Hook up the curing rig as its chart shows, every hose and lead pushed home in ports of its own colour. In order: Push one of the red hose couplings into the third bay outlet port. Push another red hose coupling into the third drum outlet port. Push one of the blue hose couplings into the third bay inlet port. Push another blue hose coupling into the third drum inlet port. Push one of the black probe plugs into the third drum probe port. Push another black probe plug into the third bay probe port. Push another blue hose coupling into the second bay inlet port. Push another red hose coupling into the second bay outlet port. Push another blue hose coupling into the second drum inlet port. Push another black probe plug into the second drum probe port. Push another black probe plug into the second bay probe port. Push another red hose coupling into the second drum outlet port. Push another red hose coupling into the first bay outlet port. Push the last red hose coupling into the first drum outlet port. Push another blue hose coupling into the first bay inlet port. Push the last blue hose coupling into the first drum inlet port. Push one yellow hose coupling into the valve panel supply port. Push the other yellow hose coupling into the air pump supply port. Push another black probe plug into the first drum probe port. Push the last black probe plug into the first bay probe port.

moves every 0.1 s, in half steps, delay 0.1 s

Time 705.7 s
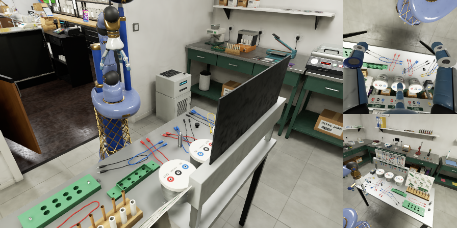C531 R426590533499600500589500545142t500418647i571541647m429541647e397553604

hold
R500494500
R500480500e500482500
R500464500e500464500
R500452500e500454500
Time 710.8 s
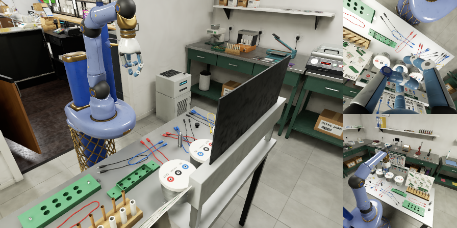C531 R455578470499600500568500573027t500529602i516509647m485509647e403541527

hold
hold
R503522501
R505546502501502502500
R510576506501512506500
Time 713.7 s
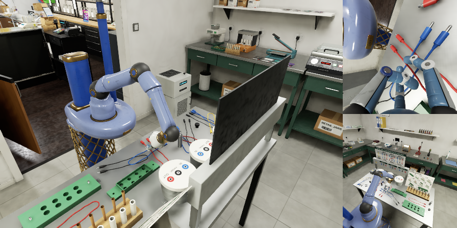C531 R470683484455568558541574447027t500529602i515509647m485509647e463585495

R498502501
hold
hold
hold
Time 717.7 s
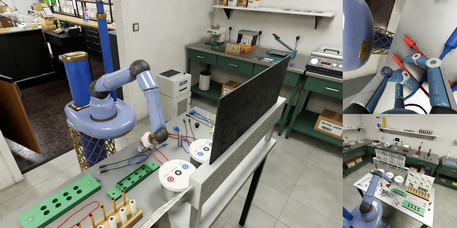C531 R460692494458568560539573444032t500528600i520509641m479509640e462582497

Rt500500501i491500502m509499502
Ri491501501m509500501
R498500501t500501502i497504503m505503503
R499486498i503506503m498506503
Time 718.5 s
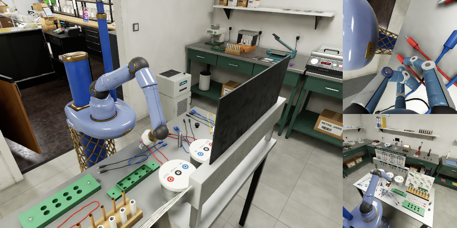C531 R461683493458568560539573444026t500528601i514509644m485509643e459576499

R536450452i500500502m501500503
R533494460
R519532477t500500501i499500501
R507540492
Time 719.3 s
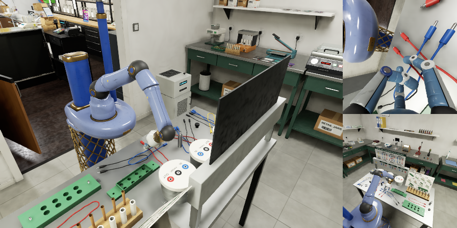C531 R468682485458568561539574445026t500528602i515508647m485509646e461582494

hold
hold
hold
R489506514
R477514530
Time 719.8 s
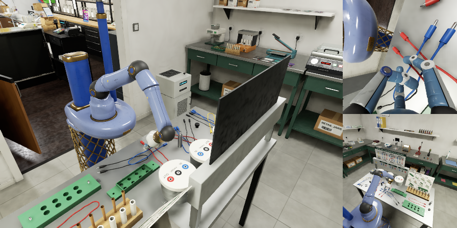C531 R467683485458568560539573444026t500529602i515508647m485509646e461582494

R472518537
R473518534
R480520526500498500500
R488520515e509506509
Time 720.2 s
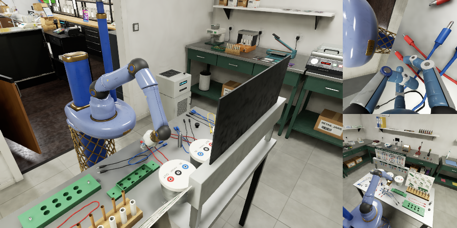C531 R462687492458568560539574444026t500529602i515508647m485509646e460580497

R497518506
R498514501
R500508500
hold
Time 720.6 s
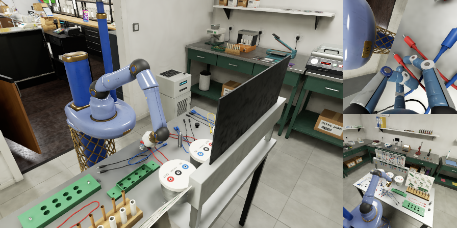C531 R461690493458568560539574445026t500529602i515508647m485509646e462582497

hold
hold
Ri491495499m507496500
Ri485492491m515492491
Ri485492491m515491491
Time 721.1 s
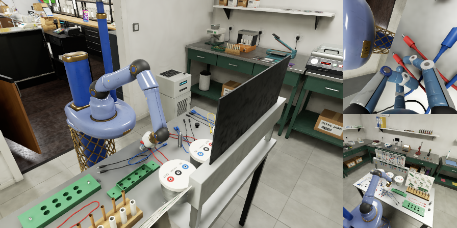C531 R461690493458568560539573445021t500529602i511506646m488507646e462582497

Ri485492490m515492490
Ri484495490m516494490
Ri484497490m516496490
Rt500499498i484499490m516498490
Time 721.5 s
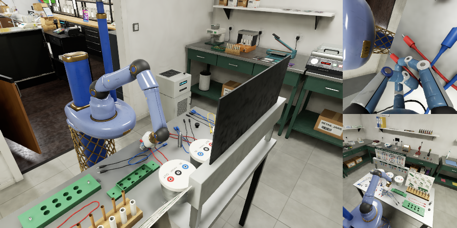C531 R461690493458568560539573445013t500528602i507499642m492500642e462582497

Ri484500490
hold
Rt500500499
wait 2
R501480497499500498500
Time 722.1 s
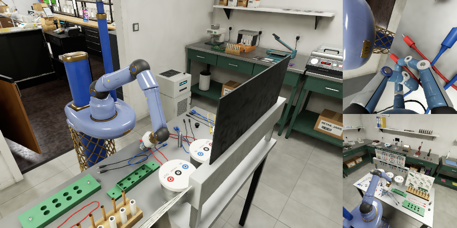C531 R461690493458568560539573445013t500528600i507499642m492500642e462582497

R503458496499494494500
R506442495498478479500
R509436491500458464500
R515428485499448455500
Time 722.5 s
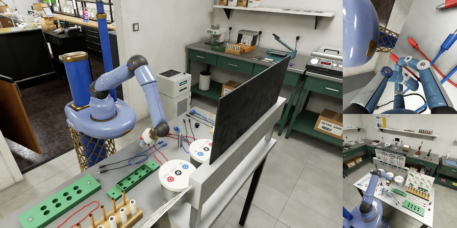C531 R462683492459571557548570447013t500528600i507499642m492500642e458575500

R519424479499444458500
R525422474496444462500
R530422471495444464500
R531422468495442469500
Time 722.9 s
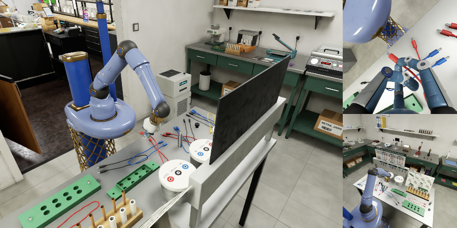C531 R467666487465586538585546476012t500528600i507499642m493500642e444558508

R534422465494440471500
R537424463493442474500
R537426463493442477500
R536428461492440480500
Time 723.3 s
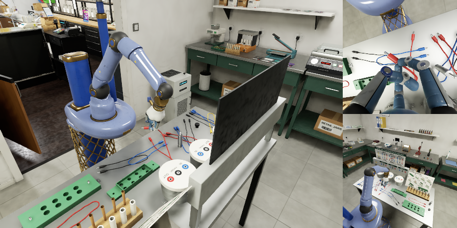C531 R474651479471593520595527513012t500528600i507499642m493500642e436552511

R540428459490440480500
R542428458489440483500
R542428458488440486500
R541430457486440489500
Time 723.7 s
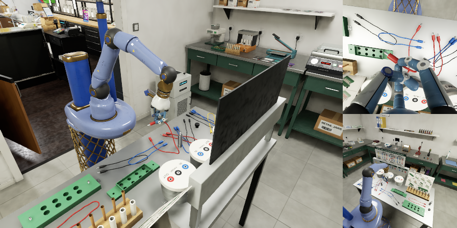C531 R483636470479598503584517552012t500528600i507499642m493500642e432550513

R542430456485440492500
R544430455484442495500
R546430454484442495500
R545430452483444498500
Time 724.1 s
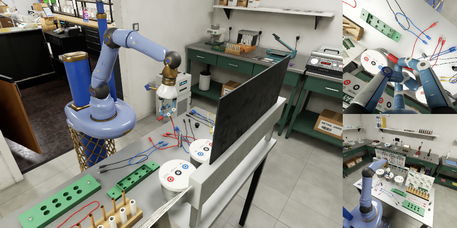C531 R492621460486598485556520581012t500528600i507499642m493500642e432550512

R544430450481444498500
R547432447479446502500
R546432445479448504500
R547434442479450507500
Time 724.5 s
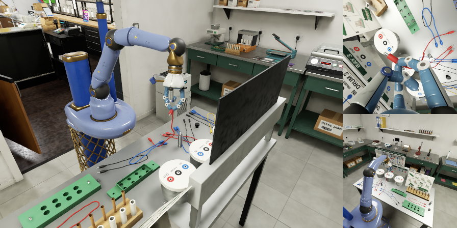C531 R502606448495595469520531593012t500528600i507499642m493500642e436553509

R546438436479450507500
R545448425478452509500
R537462415478454509500
R523494409476458510500
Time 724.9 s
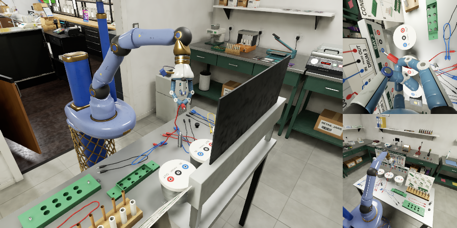C531 R511594434502590456485544589012t500528600i507499642m493500642e444560502

R504526408476460510500
R488560421477462512500
R476582436477464512500
R467596454479466511500e462468517
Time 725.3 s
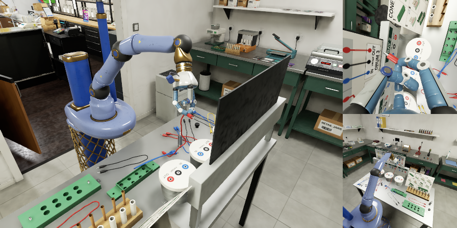C531 R511601416508583444457553573012t500528600i507499642m493500642e440559499

R464600465481470512500e471476517
R464606469481474512500
R467608467483476511500
R474610464485478510500
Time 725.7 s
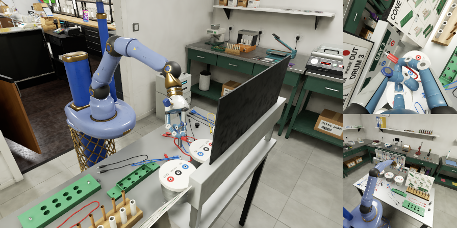C531 R505622408514575436438557554012t500528600i507500642m493500642e436556501

R485606458487482509500
R503588453490488507500
R516564453493492504500
R519536463
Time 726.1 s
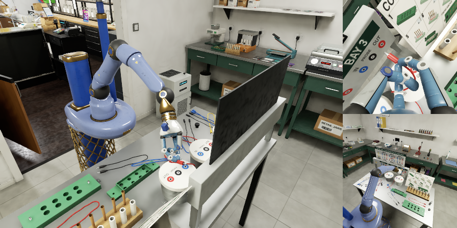C531 R504640399517571432429557542012t500528600i507500642m493500642e442563495

R515516477
R510504488
R506502495
hold
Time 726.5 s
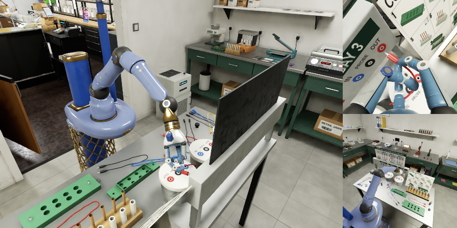C531 R507643394518570431428557540012t500528600i507500642m493500642e444567492

hold
hold
hold
hold
R504498495505502506500
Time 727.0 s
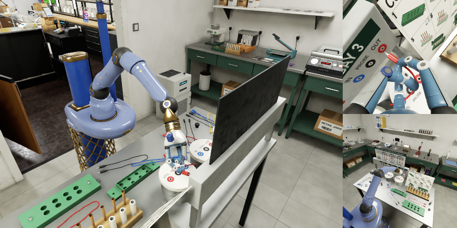C531 R507644394518570431429557540012t500528600i507500642m493500642e444567492

R508498494511504512500
R509498491515504517500
R509498491515504517500
R510498493515504515500
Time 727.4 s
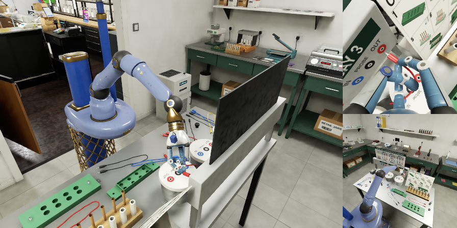C531 R508644393510577437425547546012t500528600i507500642m493500642e446573486

R510500493515504515500
R511500494515502515500
R510500493514502513500e521568462
R507502492509502509500e512558467
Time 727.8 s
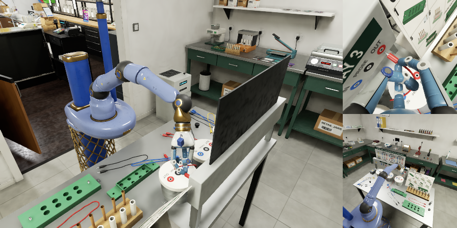C531 R510644392500584445422534552012t500528600i507500642m493500642e450584479

R503502489e507538478
R505502493e503522489
R506504495e503518492
R506504495e503518492
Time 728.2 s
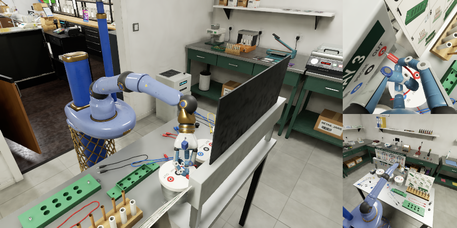C531 R511644391497585448421530554012t500528600i507500642m493500642e451590476

R506502495e503518492
R506500495e503522489
R503500494e501524488
Re500516491
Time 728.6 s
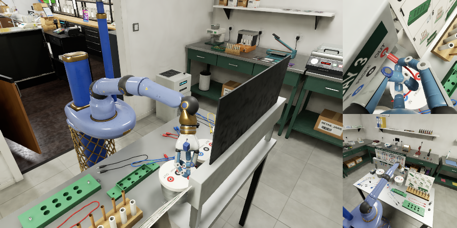C531 R512645389497585448421530554012t500528600i507500642m493500642e452595474

hold
R500498500498502501500
hold
R500500500500500500500
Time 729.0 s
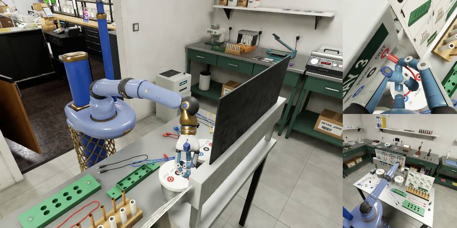C531 R513645389496585447422530554012t500528600i507500642m493501642e452596474

hold
hold
R502498499491494491500
R500498500481488481500
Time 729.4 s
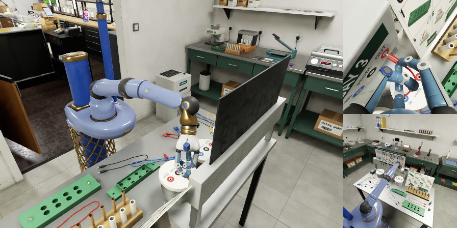C531 R513645389497585447421530554012t500528600i507500642m493501642e452596474

R496496502476484476500
R499500503478484475500
R501500502478484475500
R500498500478484475500
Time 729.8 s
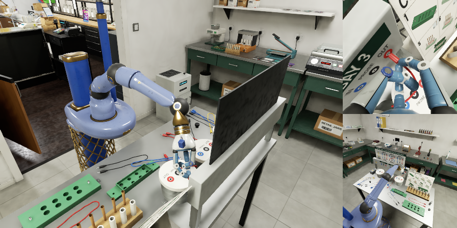C531 R513645389516574434423551539012t500528600i507501642m493502642e438575476

R502498499478484475500
R504498498476484476500e500470531
R504500495479484477500
R504504495483484480500
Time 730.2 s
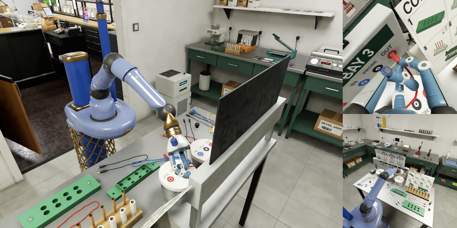C531 R513644389535558427430568521013t500528600i507503642m492504642e437569483

R511502494487488484500t500500503e487504484
R517496489t500500502
R520492487495498496500t500500499
R520490487
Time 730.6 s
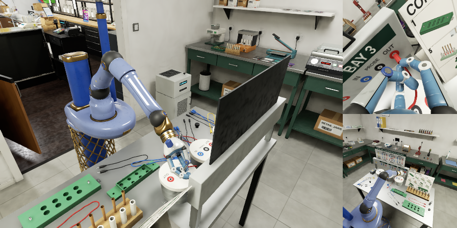C531 R514644388544550426435575512014t500528602i507504643m492505643e436569481

R514490488
hold
R507494492
R501500497
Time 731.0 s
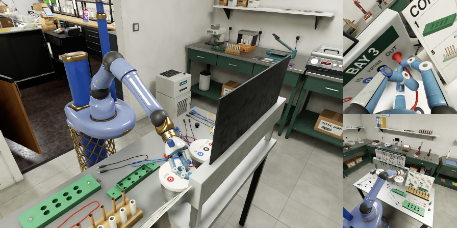C531 R515644388545550426435575512016t500528600i507507643m492507643e436569482

R494502501
R491502505
R491500505
Rt500500502
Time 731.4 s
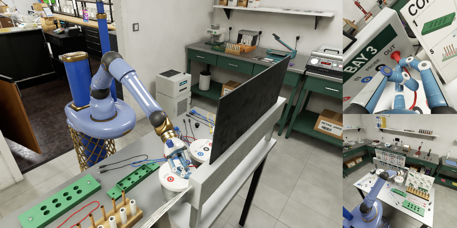C531 R514645388545549426435575511013t500528600i507502642m492502642e434568480

R497496504t500500499i484498490
Rt500500499
Ri489499494m511498494
Ri507504499m493504499
Rt500500501
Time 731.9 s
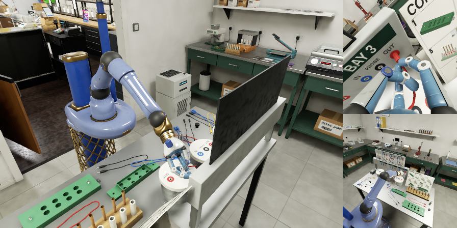C531 R513645389545549426435576511013t500528599i507501642m492501642e434568480

Ri507504499m493504499
Rt500500502i508506503m492506503
Rt500500502i504504504m497504504
Ri500502503m501502503
